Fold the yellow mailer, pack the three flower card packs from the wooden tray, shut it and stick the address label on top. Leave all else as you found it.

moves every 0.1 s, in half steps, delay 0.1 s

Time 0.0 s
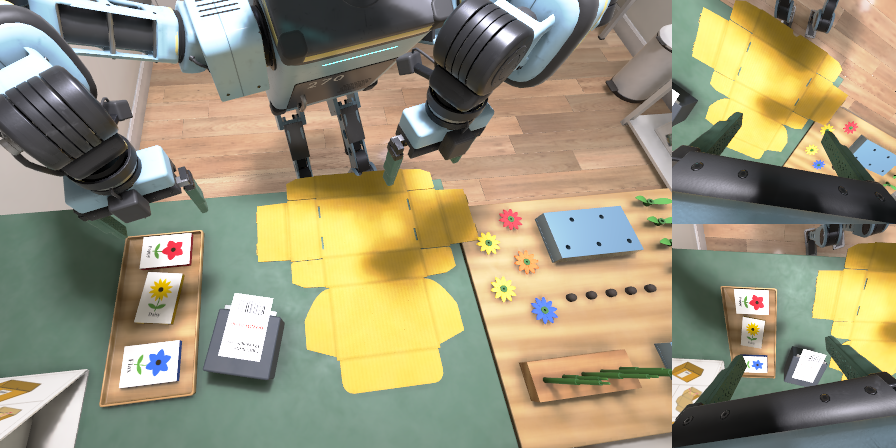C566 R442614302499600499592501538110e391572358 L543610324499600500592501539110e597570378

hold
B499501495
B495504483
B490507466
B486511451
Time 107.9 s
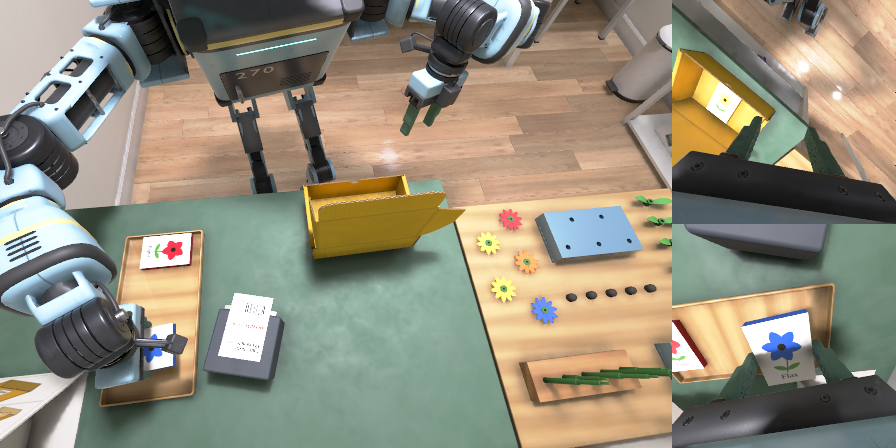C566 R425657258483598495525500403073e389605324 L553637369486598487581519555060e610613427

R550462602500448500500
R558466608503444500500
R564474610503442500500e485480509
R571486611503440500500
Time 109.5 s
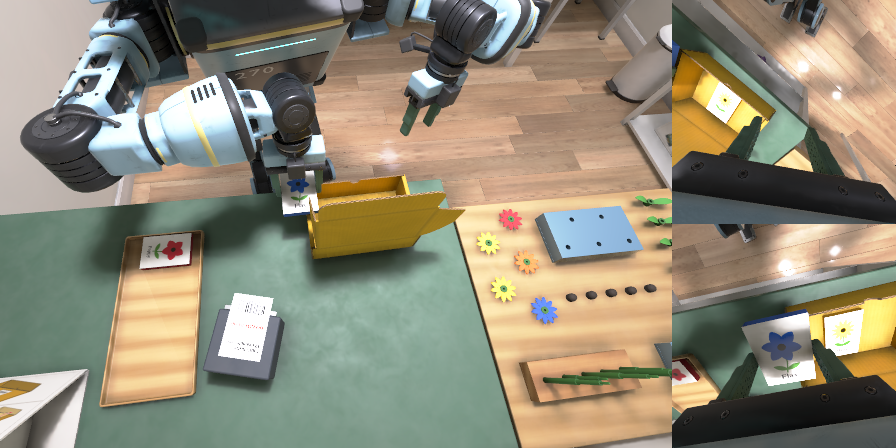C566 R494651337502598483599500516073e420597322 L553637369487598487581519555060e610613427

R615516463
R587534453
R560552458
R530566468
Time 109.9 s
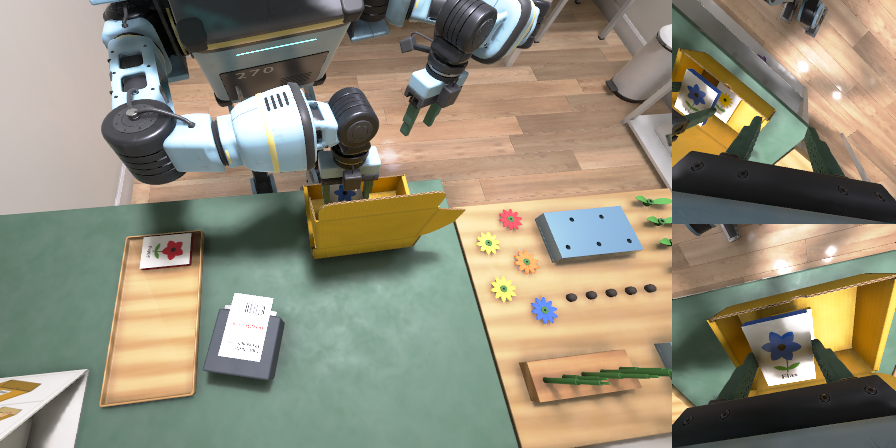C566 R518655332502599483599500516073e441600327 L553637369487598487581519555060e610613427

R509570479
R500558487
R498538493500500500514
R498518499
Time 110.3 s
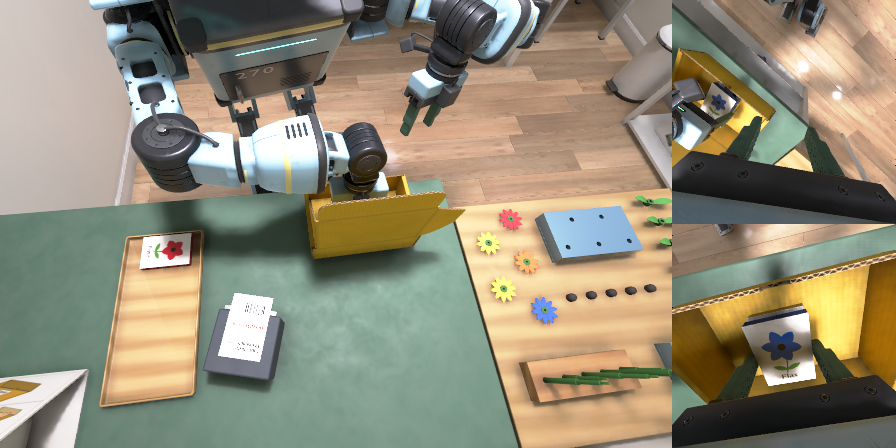C566 R522669327503598483599500516073e444608328 L553637369487598487581519555060e610613427

hold
hold
R500488500
R498442506
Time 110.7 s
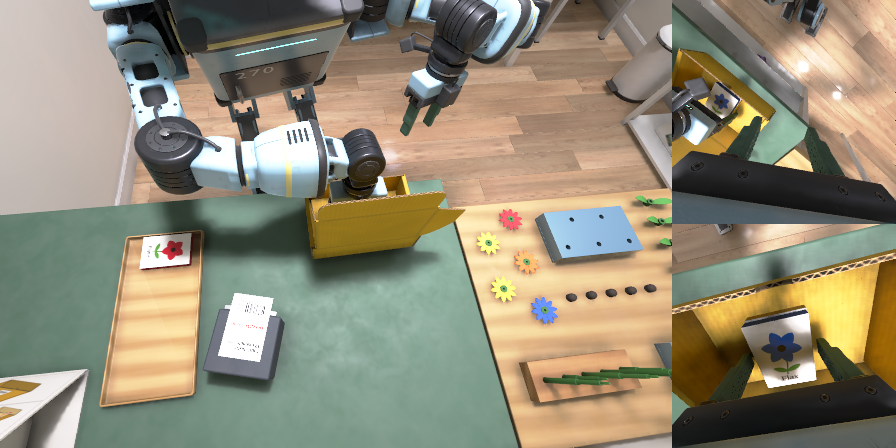C566 R522671327502598483599500516087e444609328 L553637369487598487581519555060e610613427

R489402517
R458406531
R426438536
R397464529
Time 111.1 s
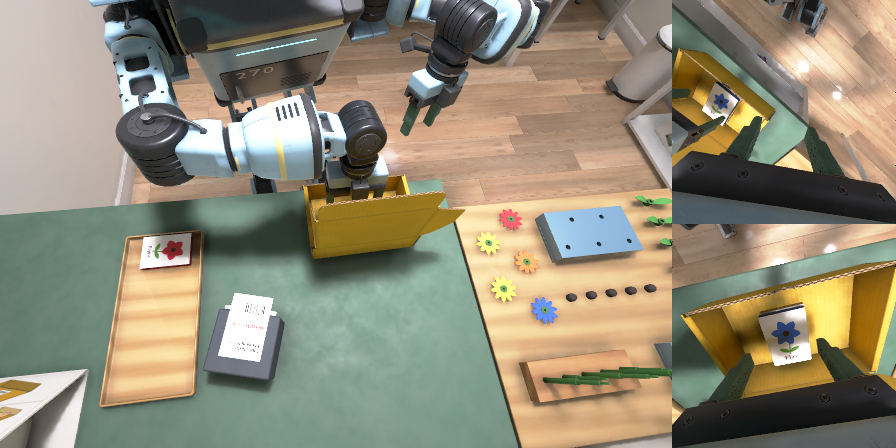C566 R519655331503598483599500516087e441601327 L553637369486598486581519555060e610613427

R380480518e396478478
R374490503
R375492489499504502500
R379492477498518503500
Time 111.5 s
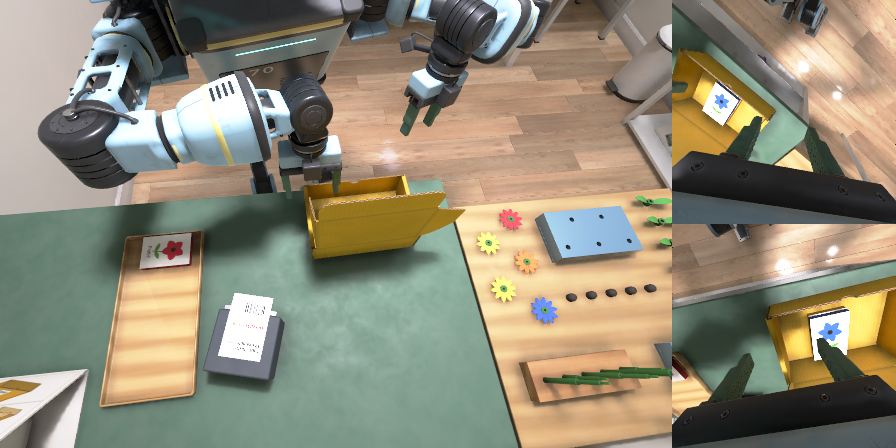C566 R495650335503598483599500516087e419596322 L553637369486598486581519555060e610613427

R389492470495536506500
R397494466493552509500
R405494462490560510500
R407494461489564511500e442488513
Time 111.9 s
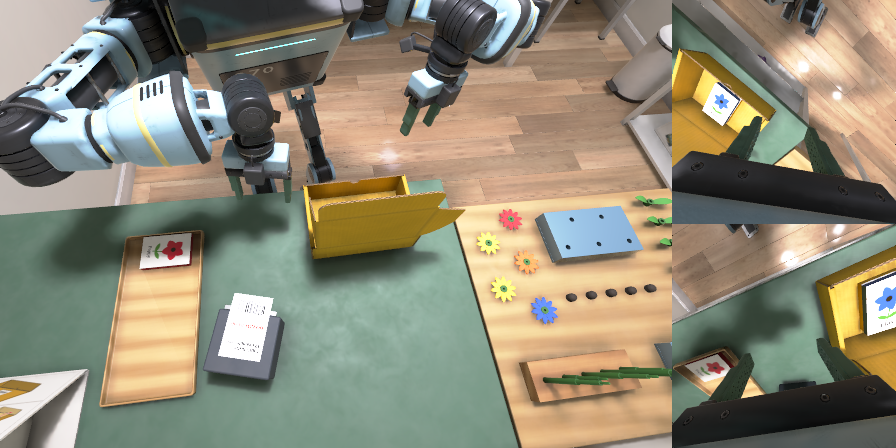C566 R471648329496598479600503492087e398596323 L552637369486598486581519555060e610613427

R407498461489566511500e447480517
R408504462487566510500e448472521
R410510463487564510500e450484519
R411516464488564509500e454488520
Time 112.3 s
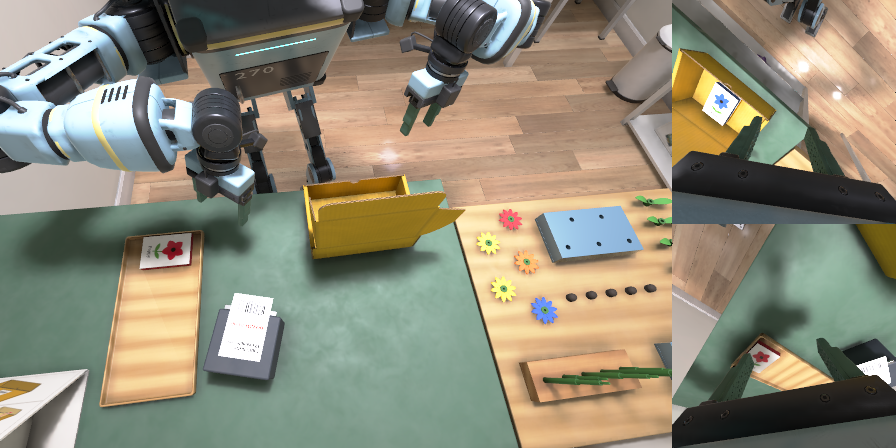C566 R451647321478595477584507446087e386592327 L553637369486598486581519555060e610613427

R413522463488564509500e457490520
R414528464490564510500
R414532464489564511500
R414534464489564511500
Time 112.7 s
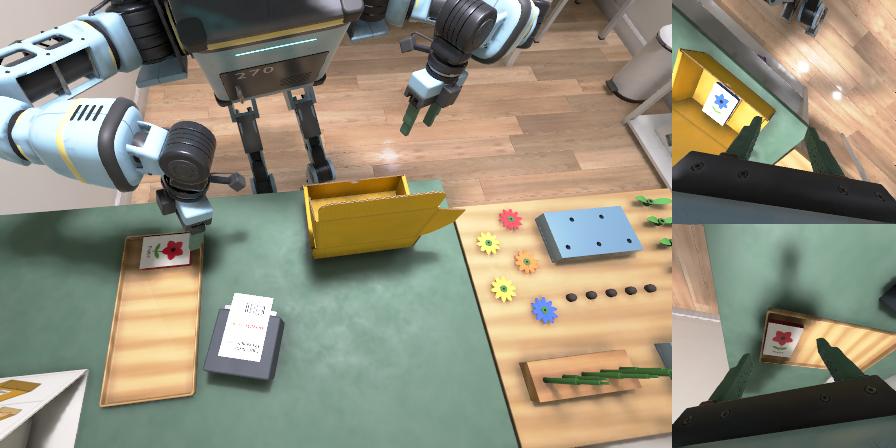C566 R432652313463592484549505413087e376591331 L553637369486598486581519555060e610613427

R422530467488558509500
R453518482494534505500
R485506496498512503500
hold
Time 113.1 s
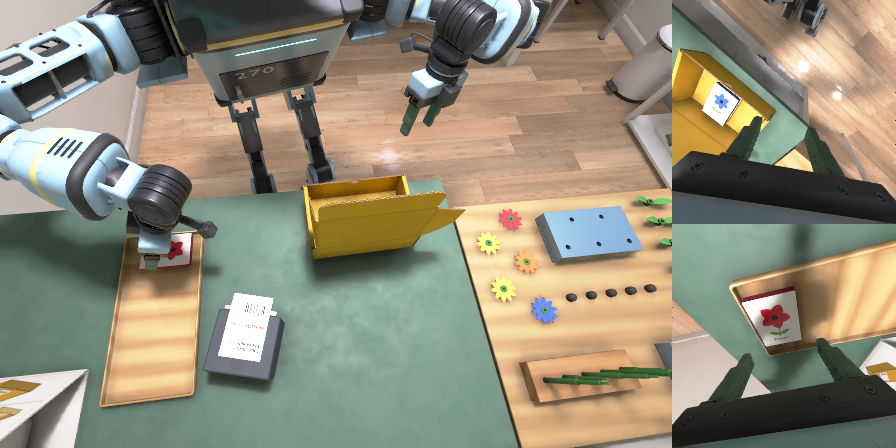C566 R416658307454588495512500401087e369596333 L552637369487598487581519555060e610613427

hold
hold
R500504500500500500482
R500520503500498500500
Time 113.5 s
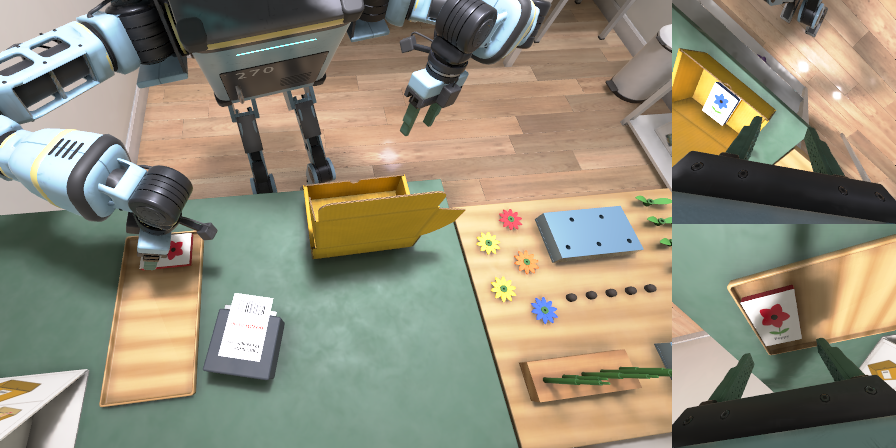C566 R416658307453588495511500401087e370596333 L553637369487598487581519555060e610613427

R504540505500498500474e504512495
R504550508500498500500e508512493
R504550508
R504540505500498497500
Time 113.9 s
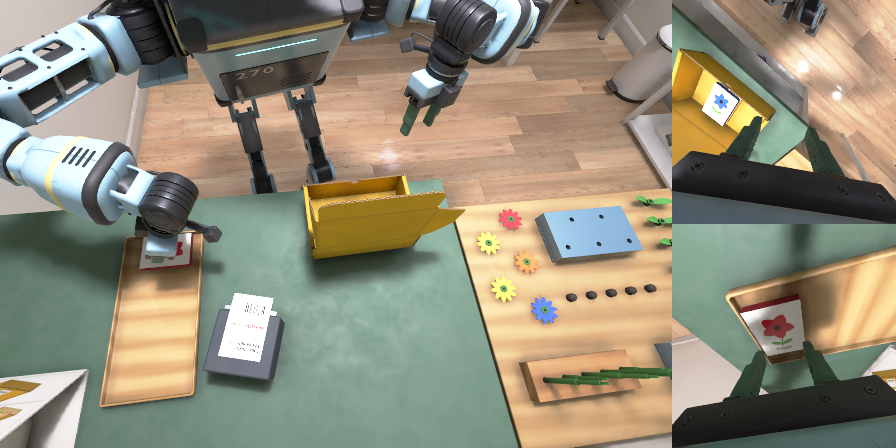C566 R417665308453588494512500401052e371598332 L553637369487598487581519555060e610613427

R502530501
R501516488
R503510477
R503510467
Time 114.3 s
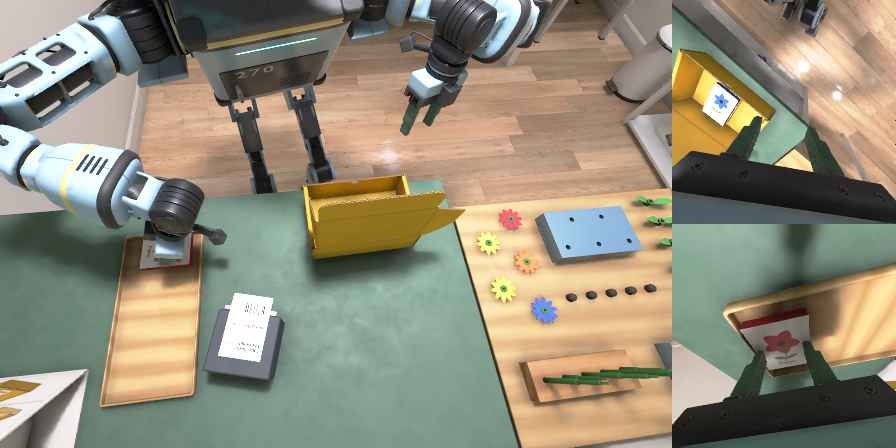C566 R417671308454588493513499401051e371600331 L553637369487598486581519555060e610613427

R502508468
R501500483
R498490496502500501536
R497488500
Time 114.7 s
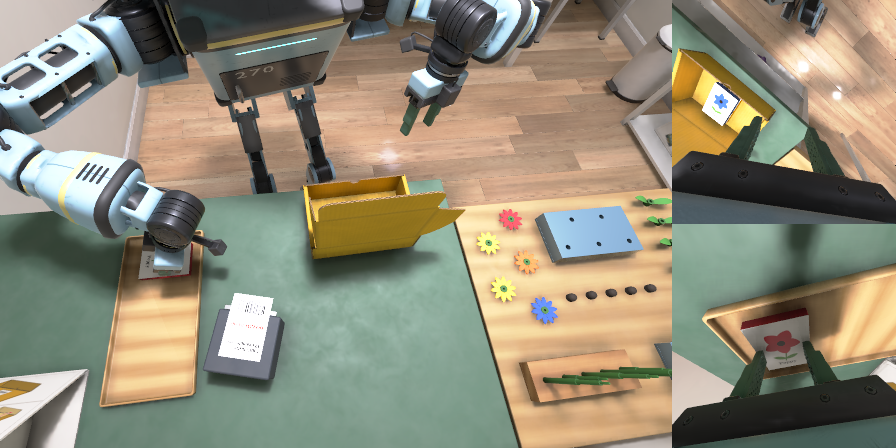C566 R418670303454588494513500401051e373601330 L553637369487598487581519555060e610613427

hold
hold
hold
hold
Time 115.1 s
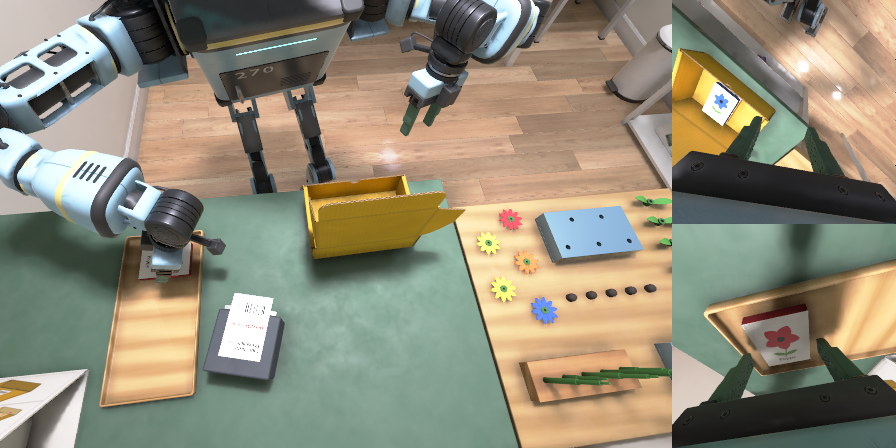C566 R418669303453588494513500401087e373600330 L553637369487598487581519555060e610613427

R502502501
R502516501
R500530500500500500484
R498526499
R500510500
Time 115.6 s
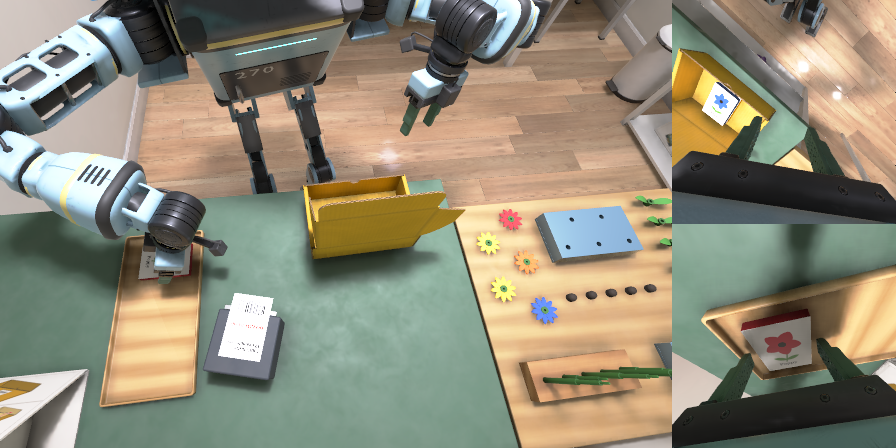C566 R418672303453588494513500401083e373601330 L553637369487598487581519555060e610613427

hold
hold
hold
R504452501e495472506
R512408507498494499500
